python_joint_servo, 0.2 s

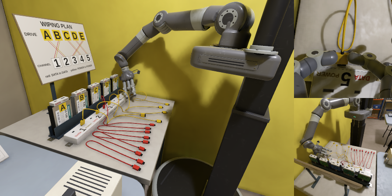R joints 14 85 23 53 -54 88 -136, 625 -47 45, -45 -3 -89, -45 87 20, 16, tips 0 -21 159, 30 95 177, 0 18 161, -30 95 177. Torso joints 863. Base. Camera -54 755 454, 52 -76 -39, -80 -59 8
arm.servo_j([0.241, 1.485, 0.396, 0.925, -0.945, 1.532, -2.375])
arm.gripper.move(0.016)
arm.move_thumb(0.000, -0.021, 0.159)
arm.move_index(0.030, 0.095, 0.177)
arm.move_middle(0.000, 0.018, 0.161)
arm.move_ring(-0.030, 0.095, 0.177)
torso.move(0.863)
base.move(0.000, 0.000, 0.000)

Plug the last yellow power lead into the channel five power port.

arm.servo_j([0.291, 1.412, 0.431, 1.058, -0.910, 1.358, -2.237])
arm.gripper.move(0.001)
arm.move_thumb(0.000, -0.009, 0.151)
arm.move_middle(0.000, -0.002, 0.149)
arm.move_ring(-0.030, 0.095, 0.176)
